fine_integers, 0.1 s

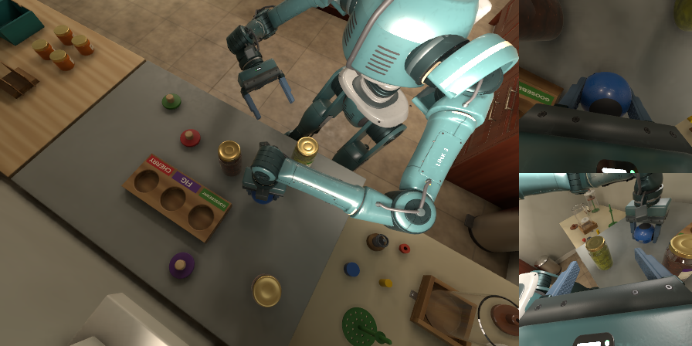R 379 -15 1032, -5 93 -36, 100 2 -7, 100. L 507 166 907, 0 0 -100, -77 64 0, 67. Base. Camera 641 341 1571, -22 -33 -92, -88 47 4
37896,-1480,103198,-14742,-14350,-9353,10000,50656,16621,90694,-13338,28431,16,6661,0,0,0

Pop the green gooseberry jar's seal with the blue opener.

37054,1820,102658,-13097,-15054,-8952,10000,50654,16624,91196,-13338,28434,12,5400,3,0,0
